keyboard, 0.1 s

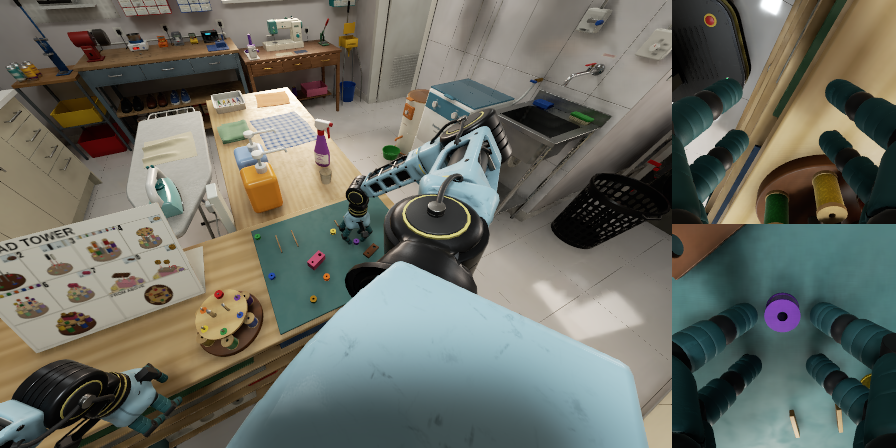R 69 659 484, 0 100 0, -97 0 -24, 30, tips 19 -23 131, 19 23 131, -19 23 131, -19 -23 131. L -375 607 16, 0 100 0, -78 1 62, 48, tips 19 32 131, 19 -32 131, -19 -32 131, -19 32 131. Base. Head -60 50. Camera 684, 0 77 63, 100 0 0

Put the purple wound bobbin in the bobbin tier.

R> x11 L> x1
